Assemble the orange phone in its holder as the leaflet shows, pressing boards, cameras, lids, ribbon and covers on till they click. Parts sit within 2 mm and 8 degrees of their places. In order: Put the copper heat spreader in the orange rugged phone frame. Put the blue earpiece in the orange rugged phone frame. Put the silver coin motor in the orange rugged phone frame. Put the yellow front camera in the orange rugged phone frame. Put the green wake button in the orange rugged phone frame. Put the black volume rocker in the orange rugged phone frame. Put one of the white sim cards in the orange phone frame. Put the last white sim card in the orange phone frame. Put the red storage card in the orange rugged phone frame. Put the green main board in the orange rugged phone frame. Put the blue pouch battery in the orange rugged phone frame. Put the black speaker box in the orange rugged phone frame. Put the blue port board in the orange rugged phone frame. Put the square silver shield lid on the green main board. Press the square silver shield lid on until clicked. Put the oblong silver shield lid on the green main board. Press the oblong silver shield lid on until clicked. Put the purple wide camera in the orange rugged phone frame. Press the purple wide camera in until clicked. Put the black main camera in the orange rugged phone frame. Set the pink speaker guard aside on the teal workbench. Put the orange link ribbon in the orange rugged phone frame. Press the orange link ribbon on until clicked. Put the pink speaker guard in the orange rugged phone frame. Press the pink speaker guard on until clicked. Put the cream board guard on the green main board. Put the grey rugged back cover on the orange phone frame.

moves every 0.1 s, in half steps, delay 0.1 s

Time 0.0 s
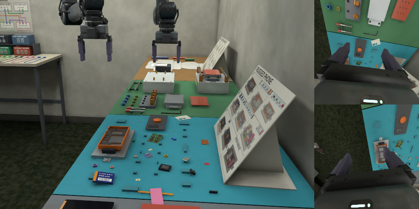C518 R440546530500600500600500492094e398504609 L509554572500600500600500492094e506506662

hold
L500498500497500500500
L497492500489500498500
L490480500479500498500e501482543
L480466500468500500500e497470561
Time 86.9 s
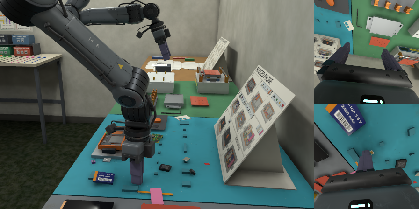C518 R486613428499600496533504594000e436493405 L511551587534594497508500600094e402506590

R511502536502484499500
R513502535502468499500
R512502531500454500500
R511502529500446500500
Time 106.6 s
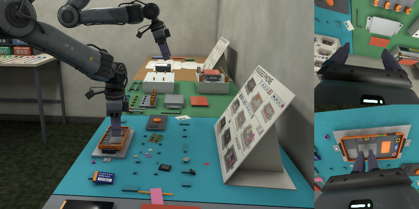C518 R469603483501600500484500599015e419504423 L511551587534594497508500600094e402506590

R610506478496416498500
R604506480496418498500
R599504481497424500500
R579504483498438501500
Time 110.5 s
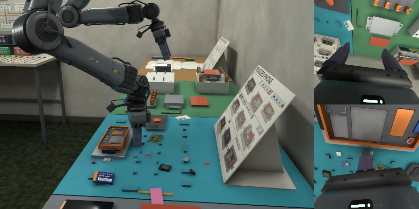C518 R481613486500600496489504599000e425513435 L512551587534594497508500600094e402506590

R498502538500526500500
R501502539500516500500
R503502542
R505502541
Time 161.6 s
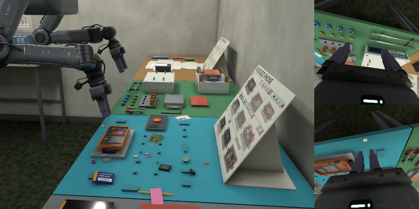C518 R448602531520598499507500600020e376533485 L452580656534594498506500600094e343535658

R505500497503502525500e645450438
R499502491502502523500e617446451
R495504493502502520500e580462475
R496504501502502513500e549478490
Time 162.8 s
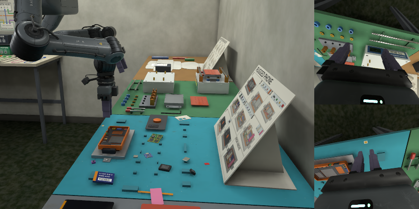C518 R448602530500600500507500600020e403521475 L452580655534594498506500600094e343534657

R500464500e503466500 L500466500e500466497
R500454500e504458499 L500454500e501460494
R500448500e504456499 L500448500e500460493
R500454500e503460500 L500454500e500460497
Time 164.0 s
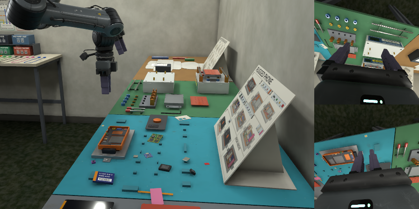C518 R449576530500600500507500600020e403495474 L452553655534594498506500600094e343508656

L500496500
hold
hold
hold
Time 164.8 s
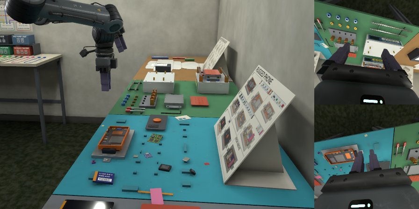C518 R449575529500600500507500600020e404494473 L453552654534594498506500600094e344507656

B521479499
B528472499
B533466499
B538461499
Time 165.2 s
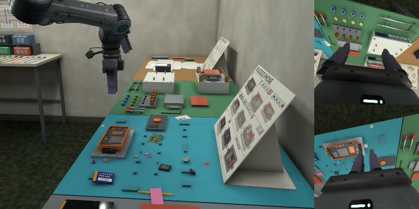C518 R460575517500600500507500600020e415494461 L464552642534594498506500600094e355507644

B542457499
B545455499
B547453498
B547453498
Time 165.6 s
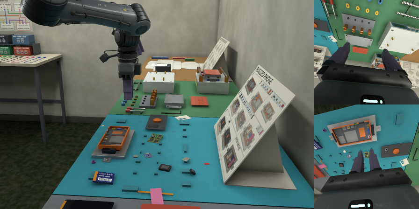C518 R478575496500600500508500600020e432494440 L483552620534594498507500600094e374507623

B546453499
B544456499
B541459499
B537463499
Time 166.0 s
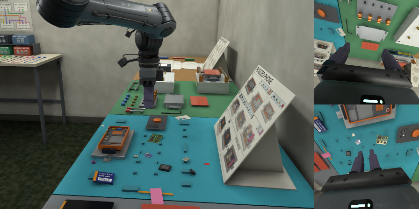C518 R497574474500600500508500600020e450494419 L502552599534594498507500600094e392507602

B532468499
B526474499
B519480499
B512487500
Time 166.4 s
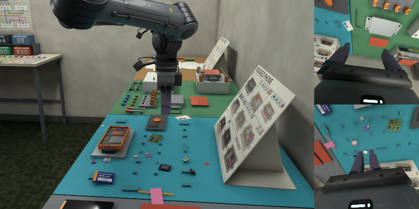C518 R508574461500600500508500600020e461494406 L513552586534594497507500600094e404507590

B505495500
hold
hold
hold
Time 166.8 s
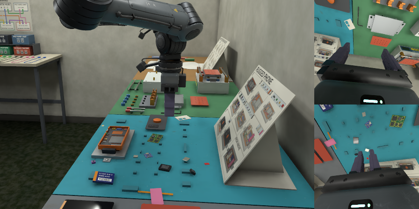C518 R508575460500600500508500600020e462494405 L514552585534594498507500600094e405507588

hold
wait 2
R500502503500498500500
R497508512502494499500
R493516527502488499500
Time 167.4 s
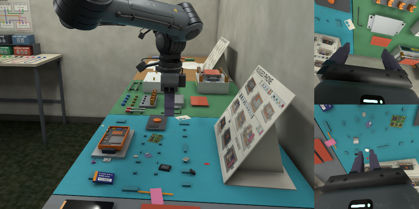C518 R508575460500600500508500600020e462494405 L514552585534594497507500600094e405507588

R487524541503482498500
R482532554505474497500e500516517
R475538565505468497500e501520522
R470540575505464497500e497526527
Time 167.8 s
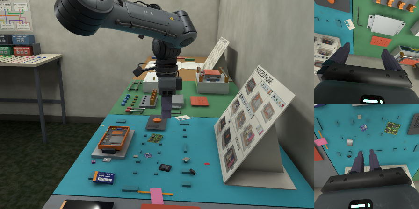C518 R505581470502600503490497599020e462499409 L514552585534594497507500600094e405507588

R461542587504460495500e494530533
R454542590504456495500e493530535
R446542593503452493500e491532539
R439538593500450493500e489532540
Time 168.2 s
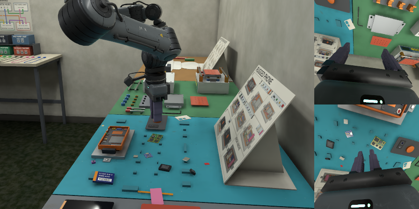C518 R496590489503600507460495591020e461506417 L514552585534594498507500600094e405507588

R430532592498448494500e487530544
R426526590499448496500e487528544
R423522582497448495500e487526544
R420518574495448496500e487526544
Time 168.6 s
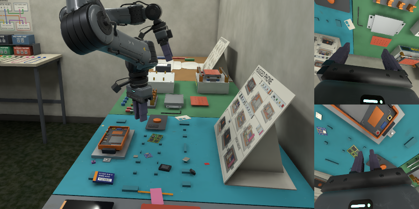C518 R480597509504600507428498569020e458512428 L514552585534594498507500600094e405507588

R420510567495450496500e489522543
R424506559493452497500e487518541
R427502550494456499500e489516540
R434498542494460499500e490514534
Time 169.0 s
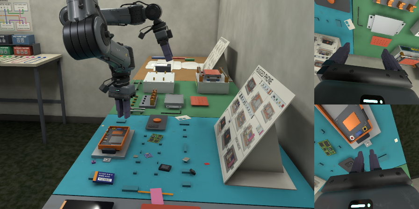C518 R465600521505600504409502541020e455516435 L514552585534594498507500600094e405507588

R444496532494466499500e490512531
R451496525496472501500e493510527
R462496520496478501500e494506522
R472496513497484500500e494504516
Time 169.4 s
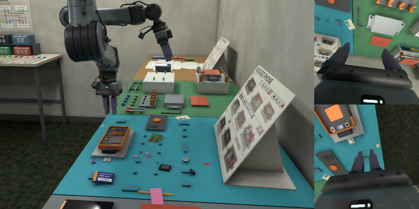C518 R451599529504600501401504514020e453519443 L514552585534594498507500600094e405507588

R483498507497490500500
hold
hold
hold
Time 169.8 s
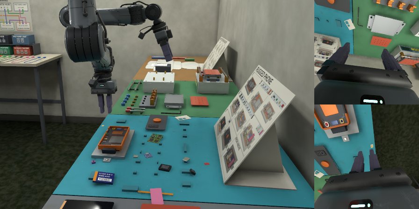C518 R448598531504600499400504507020e453519444 L514552585534594497507500600094e405507588

hold
R500508500501500502496
R500516500
R497530500
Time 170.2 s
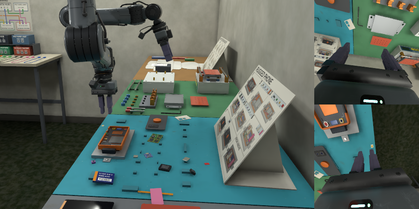C518 R448600530503600500400503508020e452519444 L514552585534594497507500600094e405507588

R498540501500500500496
R498544501
R498542501500500500497
R498532501
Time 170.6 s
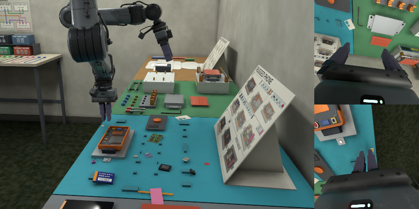C518 R447609531503600500400503507008e454520448 L514552585534594497507500600094e405507588

R500520500502500499497
R502512499
R500506500
hold
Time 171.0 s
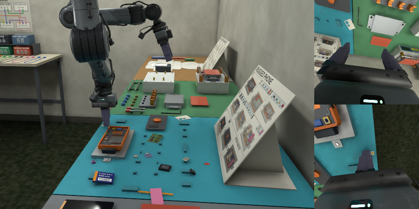C518 R447613531504600500400504508000e454520449 L514552585534594497507500600094e405507588

R500500500
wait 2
R500502500498498501500
R500504500498494501500
R498502501
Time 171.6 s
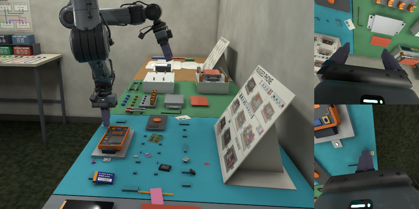C518 R447613531503600500400503506000e454520449 L514552585534594497507500600094e405507588

R497500500
R494500499
R493500500
R491500501
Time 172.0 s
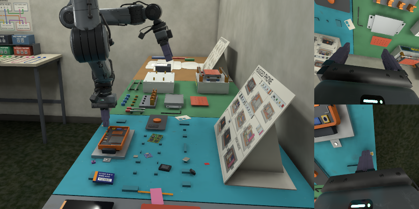C518 R446613531503600500400503505000e454520449 L514552585534594497507500600094e405507588

R490500503
R491500501
hold
R497500500
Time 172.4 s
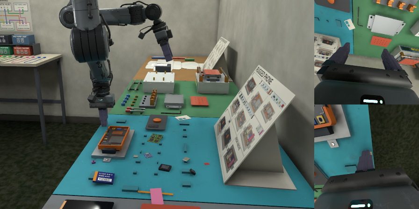C518 R445613531503600500400503505000e454520450 L514552585534594497507500600094e405507588

hold
R503500500
R507498500
hold
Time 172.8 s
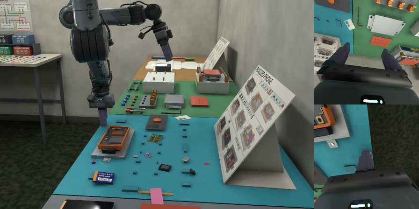C518 R445613531503600500400503505000e454520450 L514552585534594497507500600094e405507588

R502498499
hold
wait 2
R503500500
R506500501
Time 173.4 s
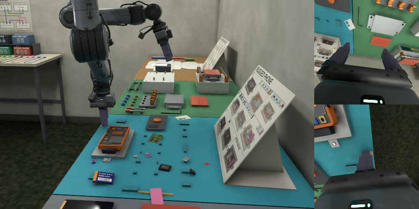C518 R445613531503600500400503505000e454520449 L514552585534594497507500600094e405507588

R504502499
R502502499
R500504500
hold
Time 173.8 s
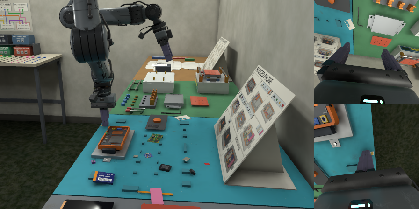C518 R446613531503600500400503505000e454520450 L514552585534594497507500600094e405507588

R498502501
R496502501
R493500500
R490500500
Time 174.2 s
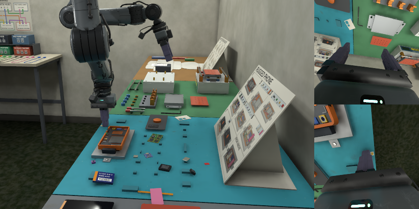C518 R446613531504600500400504505000e454520450 L514552585534594497507500600094e405507588

R493500500
R497500500
hold
hold
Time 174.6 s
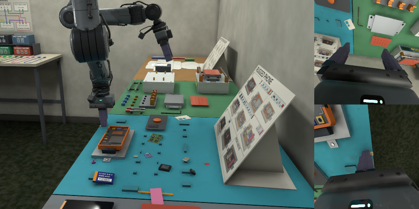C518 R445613531503600500400504505000e454520450 L514552585534594497507500600094e405507588

R503500500
R506498501
R504498499
R502498499
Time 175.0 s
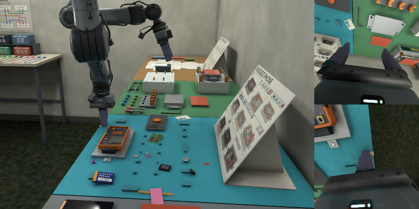C518 R445613531503600500400503505000e454520450 L514552585534594497507500600094e405507588

hold
hold
hold
R500490500
R500478500
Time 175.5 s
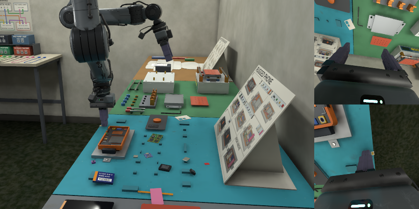C518 R445613531503600500400503505000e454520449 L514552585534594497507500600094e405507588

R500468500
R500464500
R500468500
R500474500500498500500
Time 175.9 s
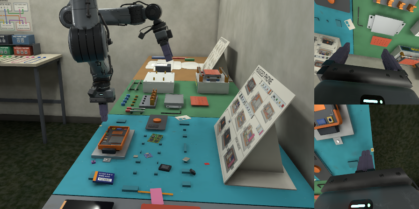C518 R445606531503600500400503505000e453520446 L514552585534594497507500600094e405507588

R498482501500490500500
R496488501500478500500
R491494501498460501500
R488500501498442501500
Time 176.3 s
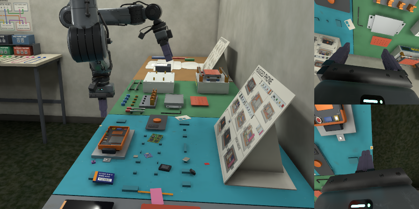C518 R445602531503600500400503492000e454519446 L514552585534594497507500600094e405507588

R486502500498426501500
R486502500497418502500
R484502502498416504500
R482502503498416504500
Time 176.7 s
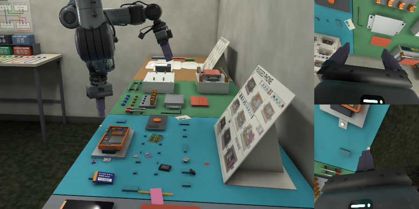C518 R441602531502600500420502440000e459519449 L514552585534594497507500600094e405507588

R484502502498418501500
R484502502500420503500
R486502500500430503500
R490502500498446501500
